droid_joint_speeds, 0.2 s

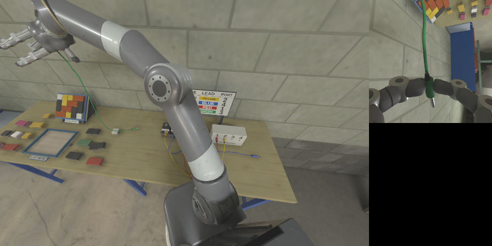R joints -10 34 42 51 -39 46 -95, 771 464 648, 69 56 -47, -61 79 4, 8, tips 0 -19 156, 30 126 156, 0 13 160, -30 126 155. Torso joints 827. Base. Camera 14 130 834, 62 -23 -75, -34 -94 0

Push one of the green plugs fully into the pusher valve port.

[0.20, -0.55, -0.19, 0.64, 0.05, 0.27, 0.52, 1.00, 0.000, 0.000, 0.000, 0.000, 0.000, 0.000, 0.000, 0.000, 0.000, 0.000, 0.000, 0.000, 0.000, 0.000, 0.000, 0.00]
